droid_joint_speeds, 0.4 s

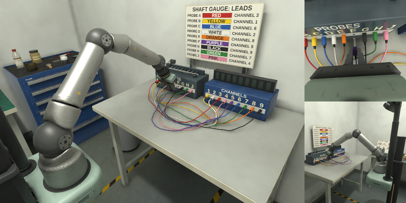R joints -18 44 -16 80 15 27 -2, 754 87 66, 50 0 -87, 0 -100 0, 12. Torso joints 410. Base. Camera -68 -597 557, 60 64 -47, 70 -71 -7

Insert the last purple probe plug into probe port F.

[0.01, 0.15, -0.06, -0.26, 0.09, 0.12, -0.05, 1.00, 0.000, 0.000, 0.000, 0.000]
